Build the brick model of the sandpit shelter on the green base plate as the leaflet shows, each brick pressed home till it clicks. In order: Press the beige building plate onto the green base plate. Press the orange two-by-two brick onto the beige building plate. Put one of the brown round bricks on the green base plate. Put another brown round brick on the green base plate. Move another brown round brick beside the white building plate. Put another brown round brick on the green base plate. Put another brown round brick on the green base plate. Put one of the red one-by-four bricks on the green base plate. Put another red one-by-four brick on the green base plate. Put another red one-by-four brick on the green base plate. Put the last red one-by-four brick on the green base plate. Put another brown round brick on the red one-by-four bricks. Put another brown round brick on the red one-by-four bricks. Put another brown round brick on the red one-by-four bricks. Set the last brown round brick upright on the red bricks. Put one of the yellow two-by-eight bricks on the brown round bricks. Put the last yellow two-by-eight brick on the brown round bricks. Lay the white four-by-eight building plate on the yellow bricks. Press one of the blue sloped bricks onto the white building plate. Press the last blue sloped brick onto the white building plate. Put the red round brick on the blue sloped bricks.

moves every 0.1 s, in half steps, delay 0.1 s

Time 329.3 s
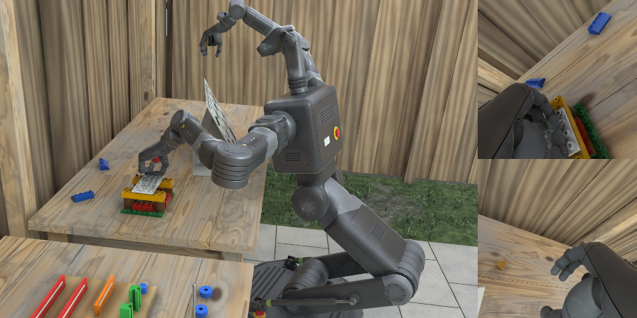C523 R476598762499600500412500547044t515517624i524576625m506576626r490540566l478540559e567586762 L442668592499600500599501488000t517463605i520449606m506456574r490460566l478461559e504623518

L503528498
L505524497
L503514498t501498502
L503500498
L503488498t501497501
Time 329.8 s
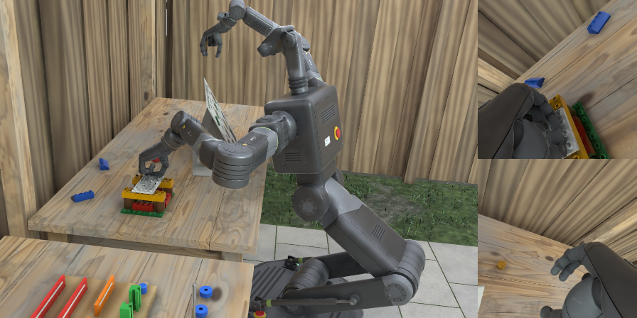C523 R476598762500600500412500547044t515517624i524576625m506576626r490540566l478540559e566587762 L442669592499600500599501489000t517461605i520449606m506456574r490460566l478461559e504623518

L502478492t501497501
L499476468t500498499i500502500m500500499e531500489
L496484438t501495497i501505497m500500497r500499498l501500498e559494481
L493494418t502492495i502508495r500500497e576492478
L493498414m500500497r500500497l501499497e577490480
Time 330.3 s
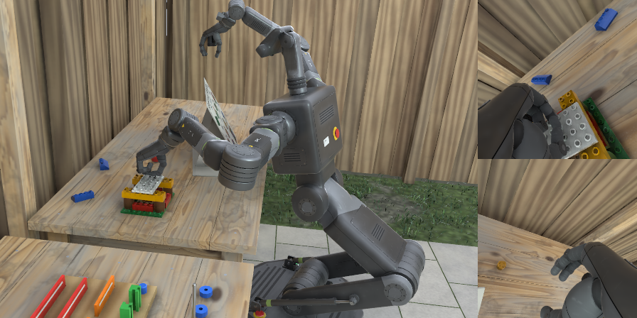C523 R476598762500600500412500547044t515517624i524576625m506576626r490540566l478540559e566587762 L441666584500600500599500488000t517460607i519449608m507456572r490460565l479461558e509623516

L492498416m500500497r500500497e568496485
L494500422m500500497r500500497l501500498
L495510449t501494497i501505497m500500497r500500497l500500498
L498520478t500498499i500501499m500500497r500500497l500500498
L501524497t500499499m500500497r500499498l500499498
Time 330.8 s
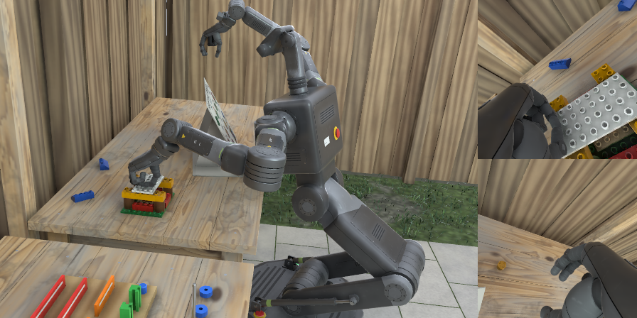C523 R476598762500600500412500547044t515517624i524576625m506576626r490540566l478540559e567587762 L439667567500600500599500488000t517460606i519449607m507456568r490460560l479460554e524621513

L503522501l500499499
L503526501t501496498i501504498m500500501r499498500
L503530501t501493497i501506497m499500500r499499499
L503530501m500499498l500499499
L503522501t502492498i501507498r500499498
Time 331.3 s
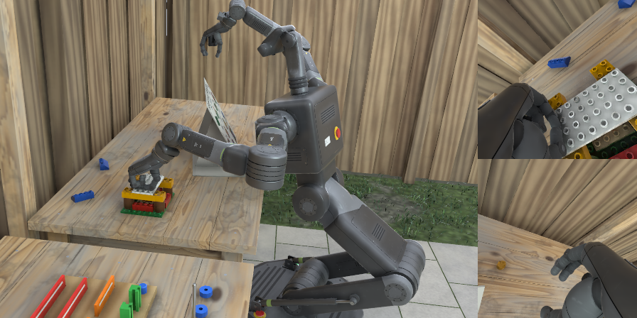C523 R476598762499600500412500547044t515517624i524576625m506576626r490540566l478540559e567587762 L439669567498600500599502488000t517460604i520449605m506456566r490459559l478459553e524620513

L503512501m500499498l500499498
L503498501
L503486501
L503472501m500500499r500499499
L503452501
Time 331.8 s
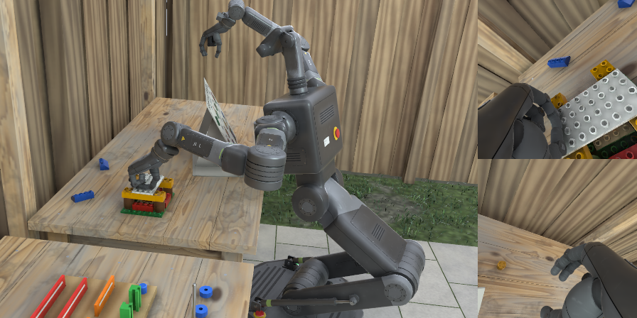C523 R476598762500600500412500547044t515517624i524576625m506576626r490540566l478540559e566587762 L439668567500600500599500488000t517459606i521450607m506455564r490458557l478458551e524620513

L504444502
L504458502
hold
hold
hold
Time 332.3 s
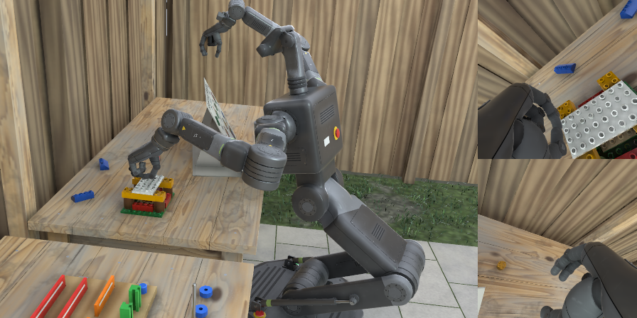C523 R476598762500600500412500547044t515517624i524576625m506576626r490540566l478540559e567587762 L439660567500600500599500488000t517459606i521450607m506455563r490457556l478458551e524620513

L503464501t501494497i500505497m500500499r500499498l500500499
L503434501t500499499i499501499r500500499
L503440501m500501502r500501501l501501502
R503498501 L503474501t501499499i500501499m500501504r500502503l501501503
Lm500501504r500501504l501501503
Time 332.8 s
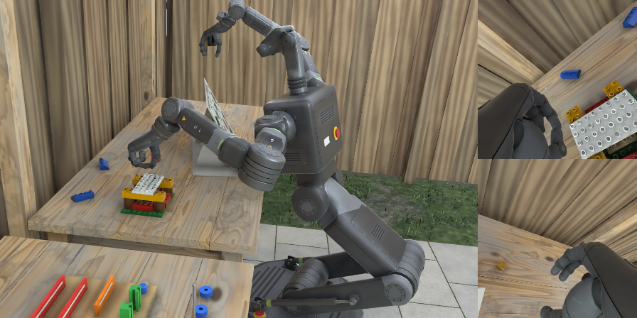C523 R476598762500600500412500547044t515517624i524576625m506576626r490540566l478540559e567586762 L439651567500600500599500488000t517460606i519449607m506455563r490457556l478459551e522620514

Lm500500503l500501502
Lm500500502r500500502l500501502
L500514500
L496542500i500501500
L492568502
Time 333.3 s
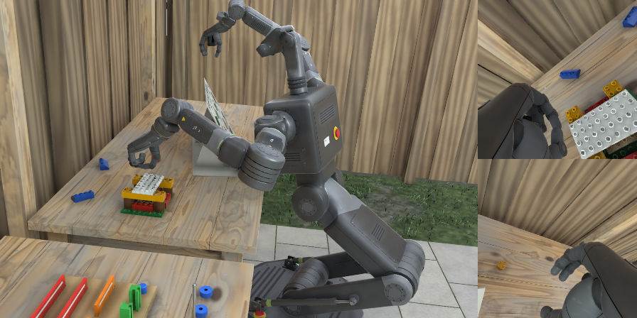C523 R476598762500600500412500547044t515517624i524576625m506576626r490540566l478540559e567586762 L439653567500600500599500488000t517460606i520449607m506456567r490458560l478460555e522620514

L491578501500502500500e502502499
L494566501
L497542499
L501528502
L501522502
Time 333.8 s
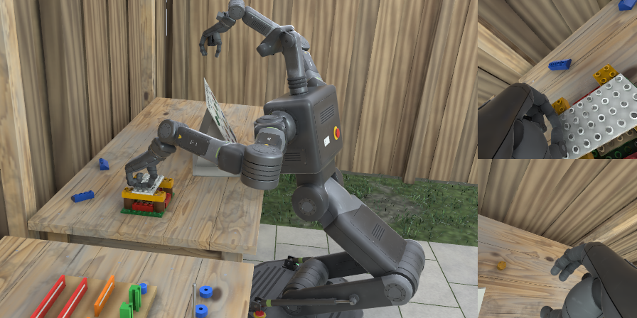C523 R476598761500600500412500547044t515517624i524576625m506576626r490540566l478540559e567586762 L437668567500600500599500487000t517460606i520449608m506456568r490458560l478460555e522620513

L503522501
L503526501t501496498i501504498
L503528501t501493497i501506497m500500499r500500499l501499499
Lm500500497r500499497l501499498
L503518501t501492499i500506499
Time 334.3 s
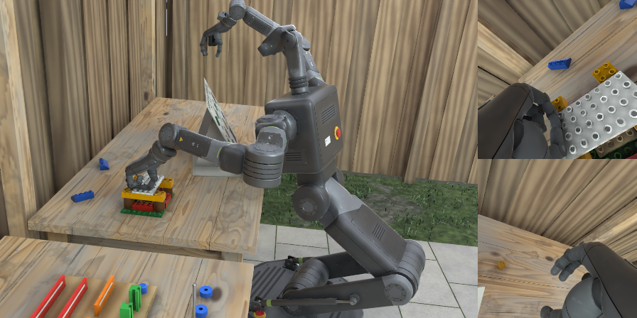C523 R476598762499600500412500547044t515517624i524576625m506576626r490540566l478540559e567586762 L437670567498600500599502488000t517460603i521449604m506456567r490458560l479460554e522619513

L503502501m500500497r500499497l500499498
L503490501501500497500i500507499m500499498
L503478501l500499499
L503460501t502492497l500500499
L504442500t502493497i500506497
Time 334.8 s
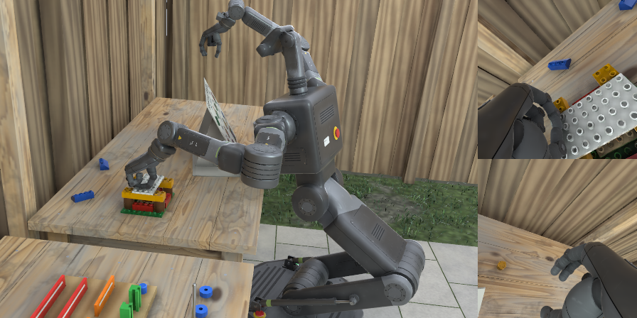C523 R476598762500600500412500547044t515517624i524576625m506576626r490540566l478540559e567587762 L437667568500600500599500488000t517459606i521450607m506455563r490457556l478458551e522619514

L504448500t502492496i500506496e496508500
L503470501i499506496
Li497505497
hold
Li499506496
